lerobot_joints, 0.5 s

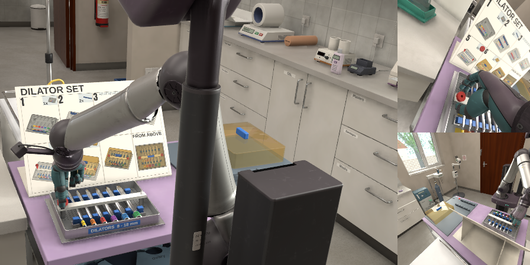R joints -78 16 -45 112 -28 35 71, 457 218 63, -1 0 -100, 97 -24 -1, 34, tips 15 22 124, 23 71 126, 6 71 125, -10 41 64, -22 40 57. Torso joints 609. Base. Camera -612 480 679, 80 -47 -36, -48 -87 8
{"j1.pos": -77.9, "j2.pos": 16.3, "j3.pos": -45.0, "j4.pos": 111.7, "j5.pos": -28.4, "j6.pos": 35.3, "j7.pos": 70.6, "grip.pos": 36, "thumb_x.pos": 14.8, "thumb_y.pos": 21.9, "thumb_z.pos": 124.3, "index_x.pos": 23.5, "index_y.pos": 71.3, "index_z.pos": 125.8, "middle_x.pos": 6.5, "middle_y.pos": 71.4, "middle_z.pos": 125.2, "ring_x.pos": -10.1, "ring_y.pos": 40.7, "ring_z.pos": 63.9, "little_x.pos": -22.0, "little_y.pos": 39.7, "little_z.pos": 57.3, "t1.pos": 609.0, "forward.pos": 0.0, "left.pos": 0.0, "turn_left.pos": 0.0}

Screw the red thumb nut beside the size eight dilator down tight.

{"j1.pos": -43.4, "j2.pos": 8.8, "j3.pos": -17.9, "j4.pos": 115.8, "j5.pos": 5.0, "j6.pos": 18.7, "j7.pos": -2.9, "grip.pos": 36, "thumb_x.pos": 14.7, "thumb_y.pos": 22.1, "thumb_z.pos": 124.3, "index_x.pos": 23.4, "index_y.pos": 71.2, "index_z.pos": 125.8, "middle_x.pos": 6.7, "middle_y.pos": 71.9, "middle_z.pos": 125.2, "ring_x.pos": -10.1, "ring_y.pos": 40.7, "ring_z.pos": 65.9, "little_x.pos": -20.9, "little_y.pos": 39.5, "little_z.pos": 58.7, "t1.pos": 609.0, "forward.pos": -0.1, "left.pos": 0.1, "turn_left.pos": 0.0}
